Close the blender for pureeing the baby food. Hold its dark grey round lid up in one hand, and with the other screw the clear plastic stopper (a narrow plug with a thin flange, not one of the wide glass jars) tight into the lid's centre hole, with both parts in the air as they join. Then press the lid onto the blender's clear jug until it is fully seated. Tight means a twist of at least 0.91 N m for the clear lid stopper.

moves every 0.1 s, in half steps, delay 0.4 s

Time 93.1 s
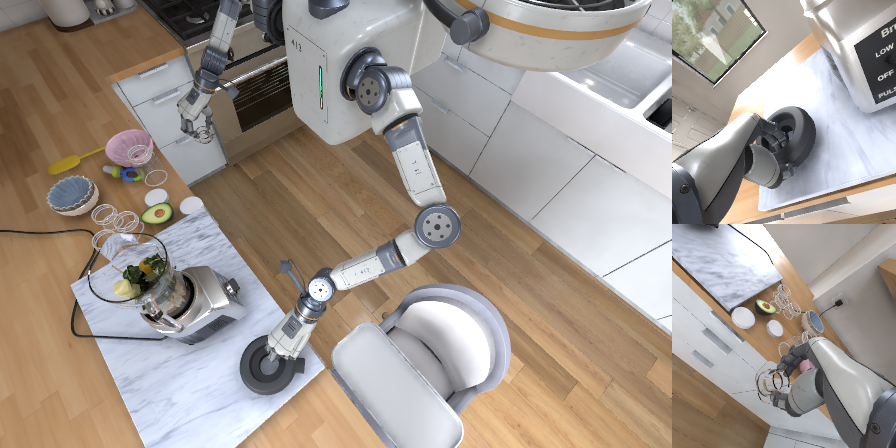C559 R400692447489599509429498430029t514523624i523568625m507566625r490543555l478542551e443611516 L473713288490599488567516573019t515471624i524436625m507437625r490457556l478458551e551635326

Lt500508500i500494500m500493500r500503505l501502506
Lt500501500r500502505l500500503
Lr500500504l500500503
Lr500499503l500500502
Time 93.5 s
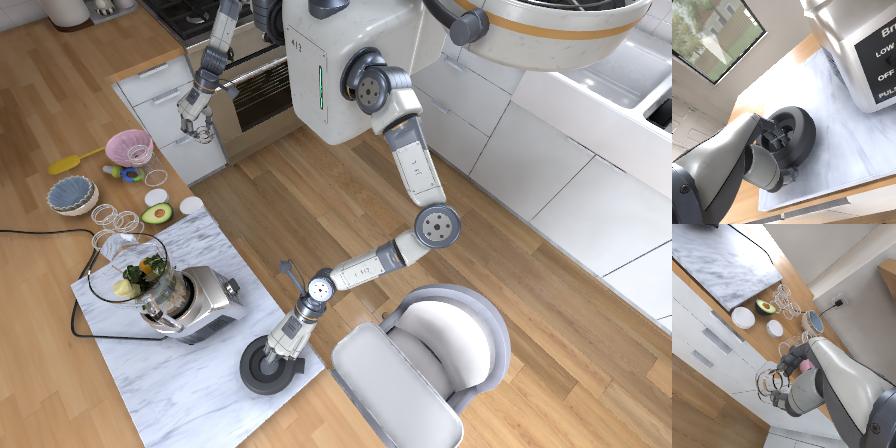C559 R400692447489599509429498430029t514523624i523568625m507566625r490543555l478542551e443611516 L473713288490599488567516573040t515480624i524425625m507426625r490457558l478459553e551635326

Lr500500502
hold
L500494500r500501501l501500501
L500488500
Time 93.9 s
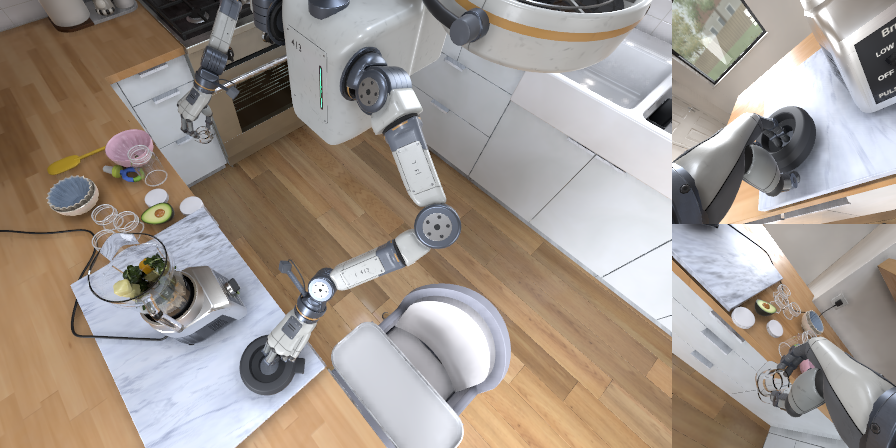C559 R400692447489599509429498430029t514523624i523568625m507566625r490543555l478542551e443611516 L473713288490599488567516573047t515484624i524423625m507423625r490459564l478460557e551635326

L500476500
L502466499l500501501
L501460497502498503500
L502460496505498509500
L505464493508496514500
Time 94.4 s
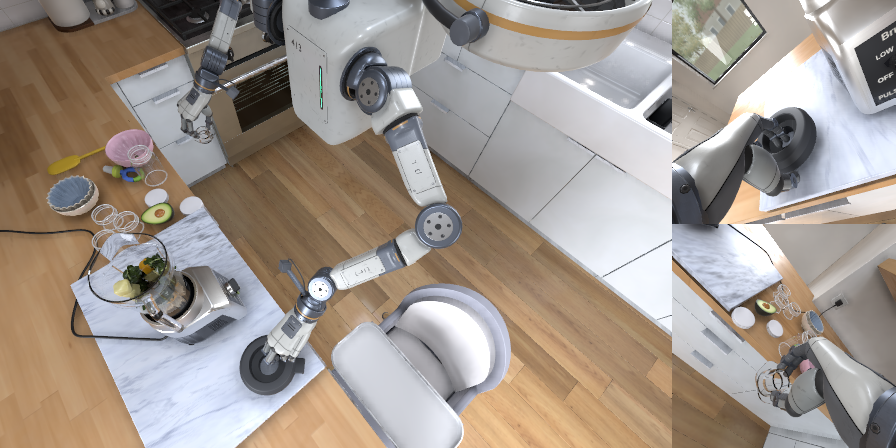C559 R400692447489599509429498430029t514523624i523568625m507566625r490543555l478542551e443611516 L473712288490599488567516573047t515484624i524423625m507423625r490460566l479460559e552634326

L508470491511494519500
L510474490512492525500
L512476489514492529500
L513478486515490531500
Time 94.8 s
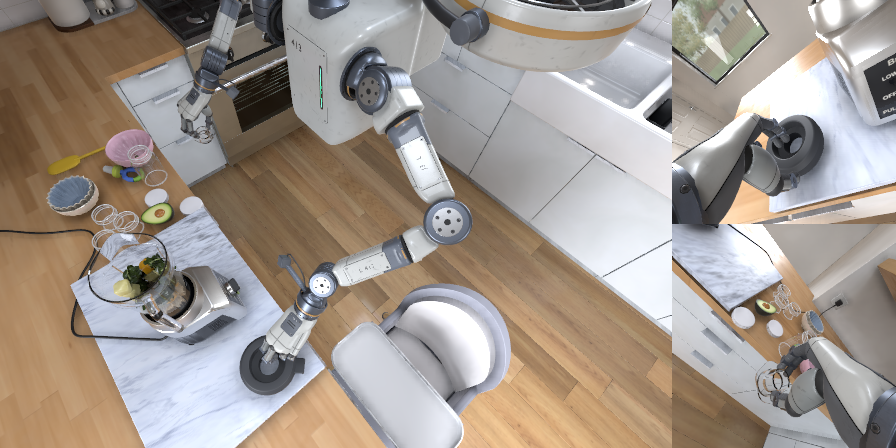C559 R400692447489599509429498430029t514523624i523568625m507566625r490543555l478542551e443611516 L473703287487598489566517573047t515484624i524423625m507423625r490460566l479461560e554629325

L513480486515490531500
L511480487514492529500
L512482489514492529500
L510490490516490528500
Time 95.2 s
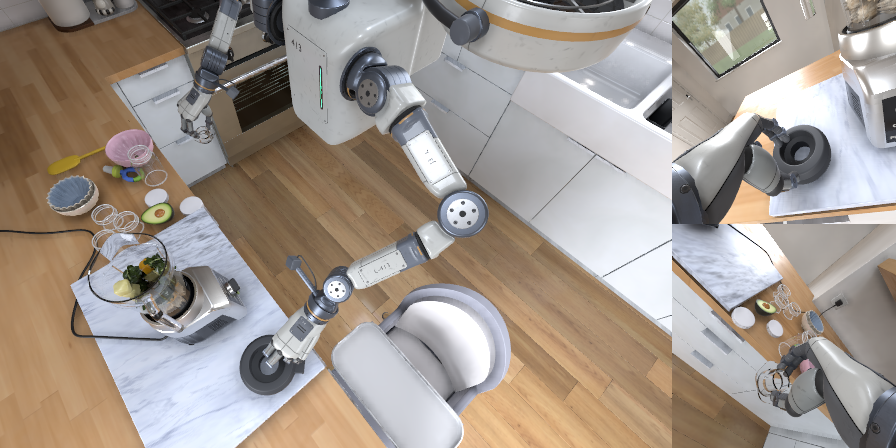C559 R400692447489599509429498430029t514523624i523568625m507566625r490543555l478542551e443611516 L474697285470595497558521578047t515484624i524423625m507423625r490460566l479461560e559624326

Rt504524493 L512496489516490528500
L511502487514490529500
L514510488514490529500
L512514489514490529500
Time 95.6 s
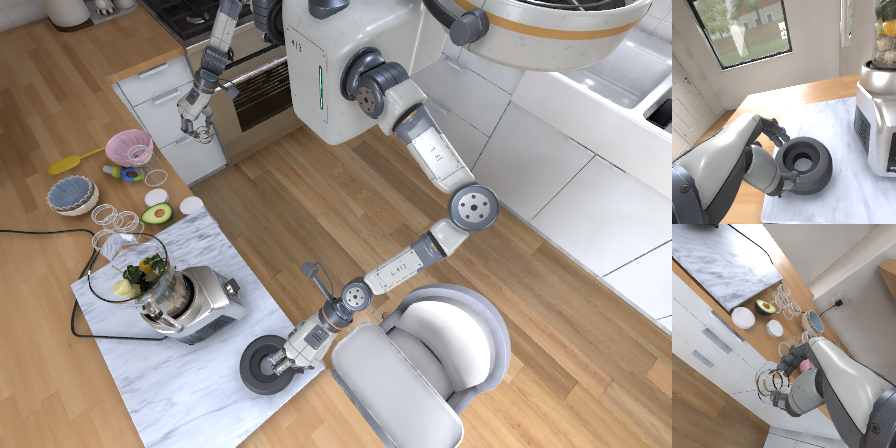C559 R400692447489599509429498430029t514523624i523568625m507566625r490543555l478542551e443611516 L476692283449586504548525584047t515484624i524423625m507423625r490460566l479461560e564625329

L510514490514490529500
L510516490515490531500e486554531
L510514490514492529500e481548527
L507512492512492525500
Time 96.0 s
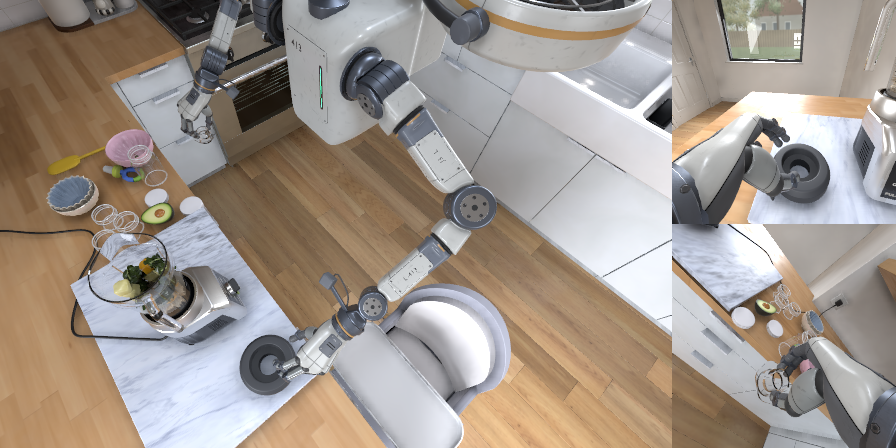C559 R400692447489599509429498430029t515523624i523568625m507566625r490543555l478542551e443611516 L478692281431572509536524590047t515484624i524423625m507423625r490460566l479461560e567634336

L505510493510492522500
L504508495508494514500
L502504496505498509500
L501502497
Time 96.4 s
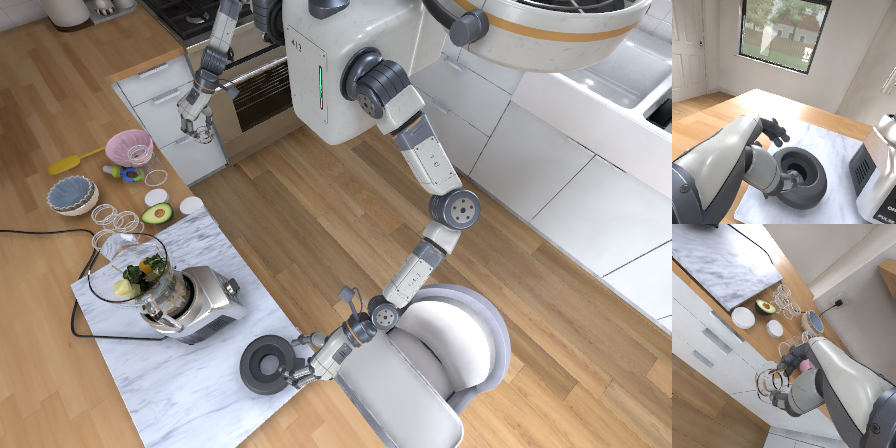C559 R400692447489599509429498430029t515523624i523568625m507566625r490543555l478542551e443611516 L480694278416554510525520595047t515484624i524423625m507423625r490460566l479461560e564645342

L500502500501500502500
L500500500
hold
Rt502524493m500492497
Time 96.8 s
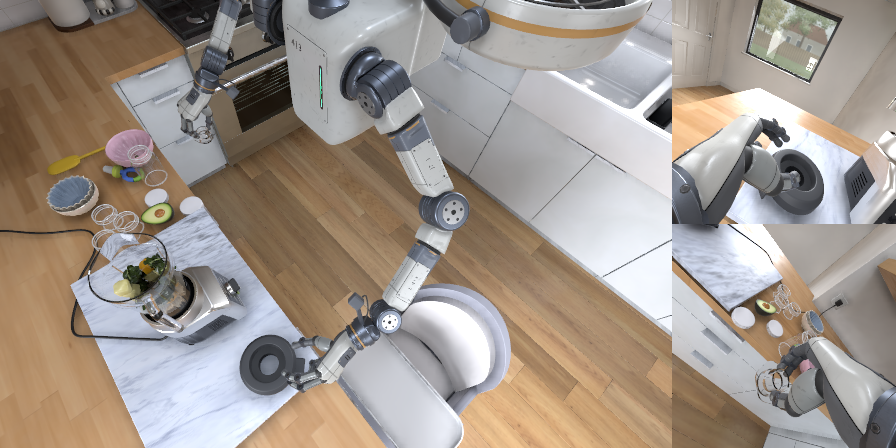C559 R400692447489599509429498430029t515523624i523568625m507566625r490543555l478542551e443611516 L481695277410542510519517597047t515484624i524423625m507423625r490460566l479461560e561649344

Lt500506501i500491500m499496500r500500501
Lt499523500i499475497m499484499r499498516l500501505
Lt499538493i498463491m499465493r497477541l499493529
Lt500539486i497460484m498458487r495435544l494459544
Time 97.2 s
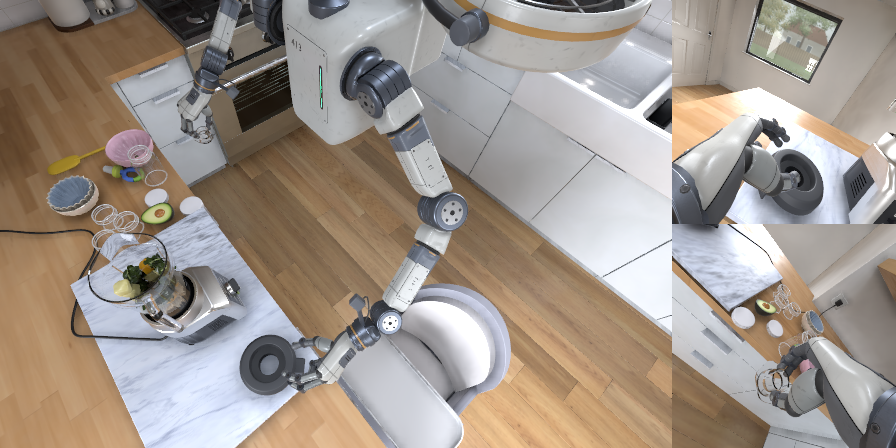C559 R400692447489599509429498430029t515523624i523568625m507566625r490543555l478542551e443611516 L481695277410542510519517597047t515484624i524423625m507423625r490460566l479461560e560649344

Lt500528484i498474486m498465485r497420522l489422523
Lt499515488i499486490r501441500l489425494
Lt501506494r502475493l496458482
Lt501503497m500498498r501487493l501485487
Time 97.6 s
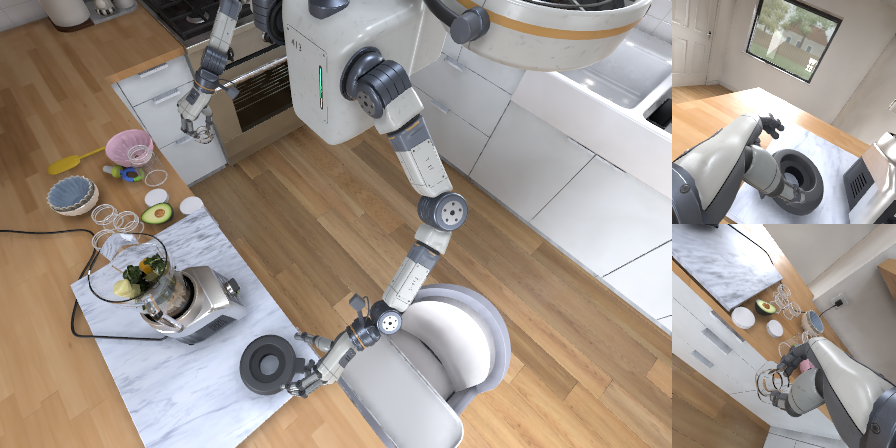C559 R400692447489599509429498430029t515523624i523568625m507566625r490543555l478542551e443611516 L481695277410542510519517597096t514514622i523391620m506396622r488450598l479460580e560649344

L500502500r500491495l502495494
L498506501l501497496
L494514501
L489526501
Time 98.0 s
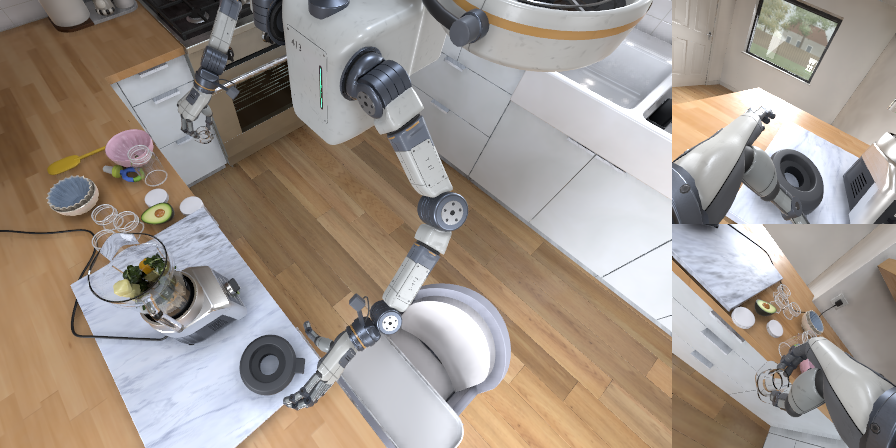C559 R400692447489599509429498430029t515523624i523568625m507566625r490543555l478542551e443611516 L481695277410542510519517597096t515535608i521371607m504370609r488377609l468379588e560649344

L486538503
L483546503
L480552505
L478546506
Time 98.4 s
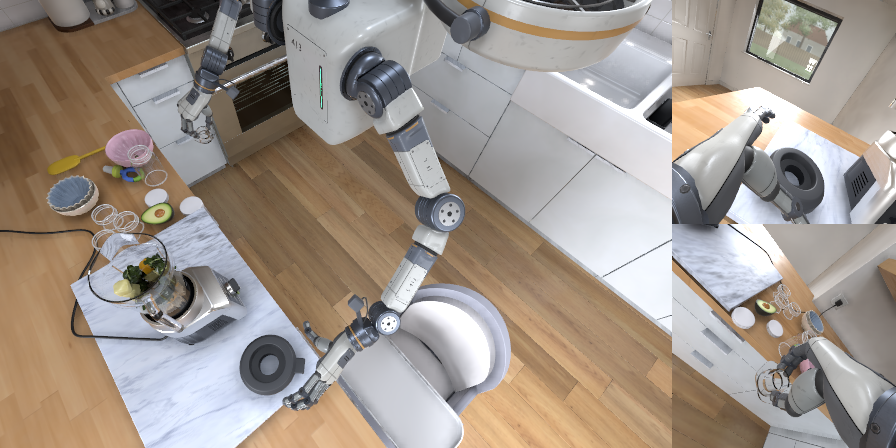C559 R400692447489599509429498430029t515523624i523568625m507566625r490543555l478542551e443611516 L480698277410542510519517597096t515536607i521370607m504370608r488370605l470376585e559650344

L476534507
L475522505
L475512505
L473506506
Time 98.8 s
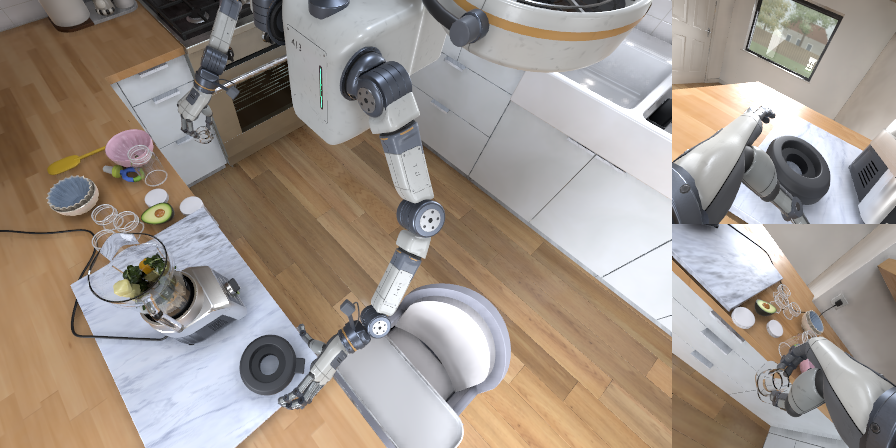C559 R400692447489599509429498430029t515523624i523568625m507566625r490543555l478542551e443611516 L476708278410541510519517597096t515536607i521370607m504370608r488369605l470376585e550656344

L473504506
L475502505
L479502503
L487502501
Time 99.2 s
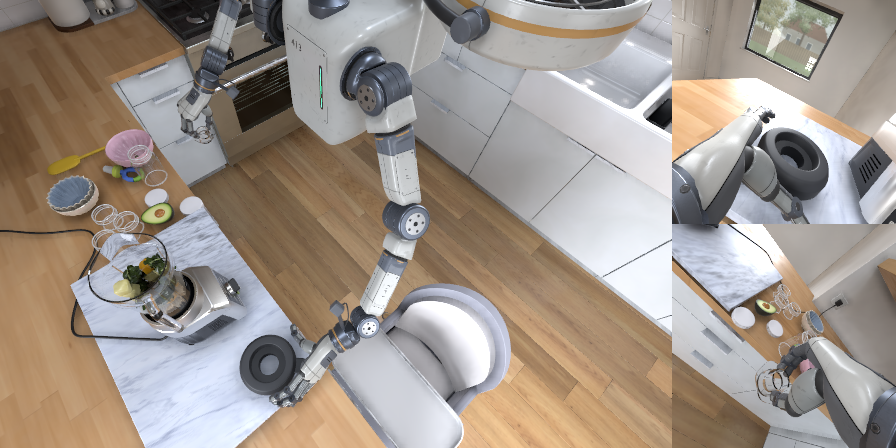C559 R400692447489599509429498430029t515523624i523568625m507566625r490543555l478542551e443611516 L470712279410542510518517597096t515536607i521370607m504370608r488369605l470376585e543659344

L492502502
hold
L498500501
hold
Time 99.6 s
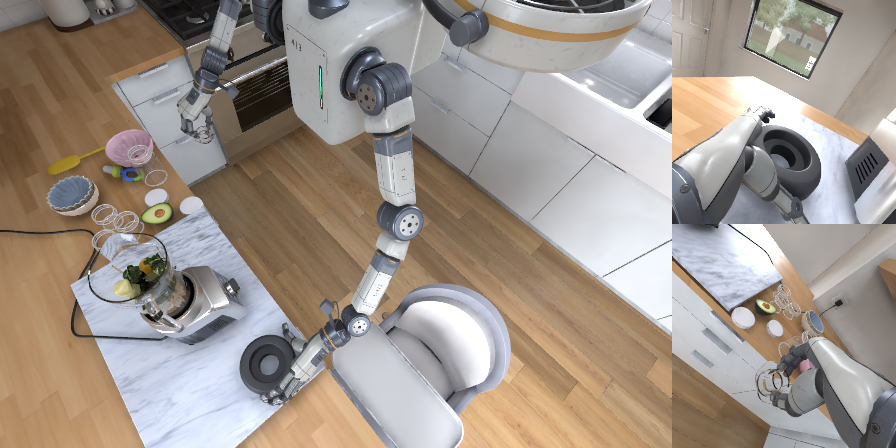C559 R400692447489599509429498430029t515523624i523568625m507566625r490543555l478542551e443611516 L465713280410542510518517597096t515536607i521370607m504370608r488369605l470376585e540660345

hold
Lt505494507m500504505r498504505
Lt506485512m500506505r498509506
Lt503483512m499509505r498512507
Lt494482510m499511505r498513506
Lt492474509m499510504r499513505
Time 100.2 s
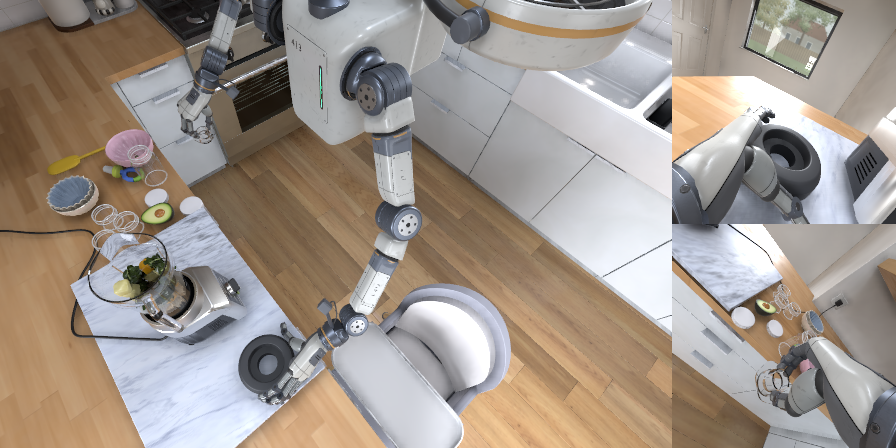C559 R400692447489599509429498430029t515523624i523568625m507566625r490543555l478542551e443611516 L465713280410542510518517597096t515536607i521370607m504370608r488369605l470376585e539660345

Lt490468508m499511504r499513505
L500502500t488464506m500512504r499513505
Lt490466505m500513504
Lt496471505m501514504r501513505
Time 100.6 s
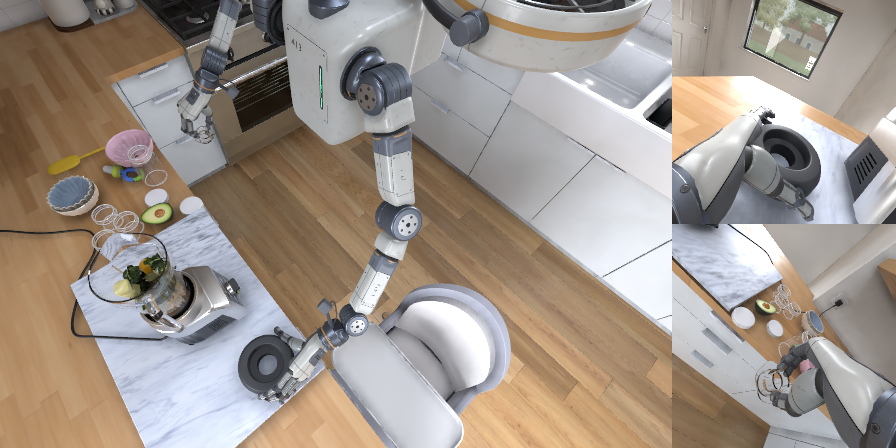C559 R400692447489599509429498430029t515523624i523568625m507566625r490543555l478542551e443611516 L465713280410542510518517597096t519522619i521370607m503377614r485380612l470376584e539660345

Lt502475505m502514504r502514505
Lt500477505m502515504l501500500
hold
Rt501523493i499486496 Lt510480505
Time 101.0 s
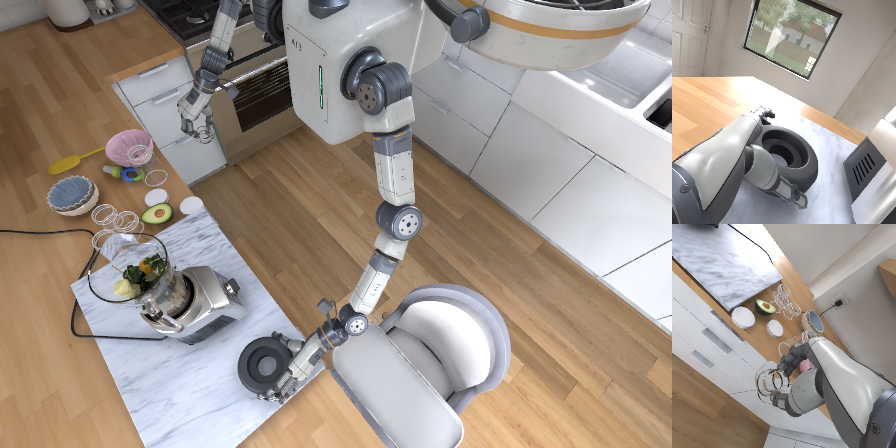C559 R400692448489599509429498430029t515523624i523568625m507566625r490543555l478542551e443611516 L464712280409541510518517597096t514511622i521370607m501378615r482380612l469376584e539660345

Lt513480504
hold
Lt487478504r501511504
Lt476477503m502513503r501510503
